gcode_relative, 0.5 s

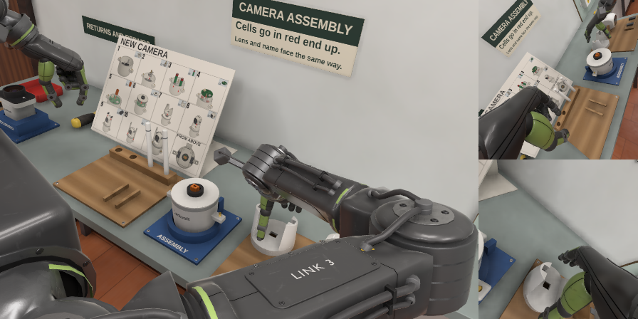R 535 -11 60, 0 0 -100, 98 22 0, 96, tips 15 -12 123, 21 105 124, 4 106 125, -13 107 122, -28 104 103. L 313 407 236, 0 1 -100, -92 39 0, 15, tips 15 -26 124, 15 -68 126, 6 -43 74, -10 -40 66, -21 -39 60. Base. Camera 26 -361 608, 61 56 -55, 71 -70 7

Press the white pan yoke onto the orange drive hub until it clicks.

T1 G91 G1 X-0.6 Y-0.1 Z-9.3 A0.0 B0.0 C-0.3 S96.0
T2 G91 G1 X0.0 Y0.0 Z0.0 A0.0 B0.0 C0.0 S15.4
